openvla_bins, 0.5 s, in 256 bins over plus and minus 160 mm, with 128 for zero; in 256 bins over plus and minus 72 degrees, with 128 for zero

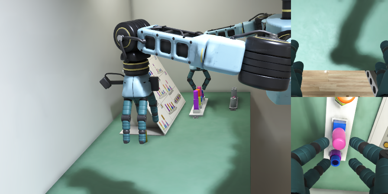R 252 -51 1816, 7 96 28, -99 3 13, 27, tips 19 -22 131, 19 22 131, -19 22 131, -19 -22 131. L -9 72 927, 8 95 29, 25 -30 92, 112, tips 19 66 131, 19 -66 131, -19 -66 131, -19 66 131. Base. Camera 582, -8 -95 -29

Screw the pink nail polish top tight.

117 131 120 120 35 100 62 128 128 128 128 128 128 128 128 128 128 128 128 128 128 128 128 128 128 255 128 128 128 128 128 128 128 128 128 128 128 128 128 128 128
